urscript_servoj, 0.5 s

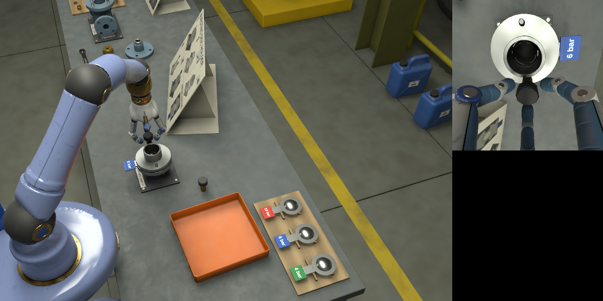R joints -27 39 28 95 -22 53 -81, 394 363 144, 0 -1 -100, -82 57 0, 41, tips 0 -28 147, 25 14 147, -25 14 147. Torso joints 562. Base. Camera 284 -742 1222, 22 65 -73, 95 -32 0
servoj([-0.4745, 0.6721, 0.4973, 1.6522, -0.3861, 0.9272, -1.4220])
rq_move(182)
set_thumb([0.000, -0.028, 0.147])
set_index([0.025, 0.014, 0.147])
set_middle([-0.025, 0.014, 0.147])
set_torso([0.562])
set_base([0.000, 0.000, 0.0000])

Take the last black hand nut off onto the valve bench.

servoj([-0.6850, 0.6267, 0.1987, 1.6523, -0.1575, 0.8882, -0.4418])
rq_move(183)
set_thumb([0.000, -0.028, 0.146])
set_middle([-0.024, 0.014, 0.147])
set_base([0.000, 0.000, 0.0002])
